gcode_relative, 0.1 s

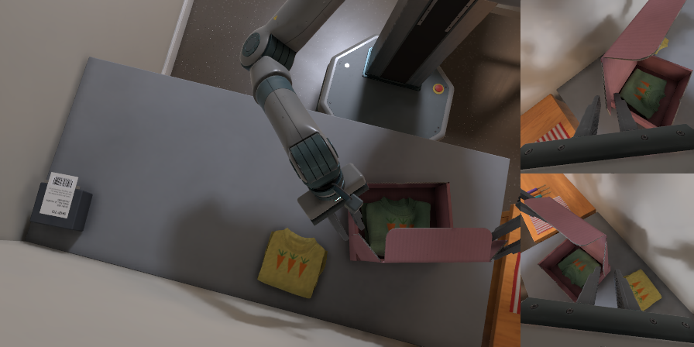R 689 -174 284, 30 50 -81, 75 -65 -12, 30. L 637 164 215, 52 -35 -78, -56 -83 0, 30. Base. Camera 797 -349 1245, -18 -5 -98, -27 96 0

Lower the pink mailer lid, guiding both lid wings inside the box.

T1 G91 G1 X0.7 Y0.7 Z0.1 A-1.0 B-0.8 C1.5 S29.7
T2 G91 G1 X0.1 Y-0.1 Z0.1 A0.5 B0.8 C0.0 S29.9
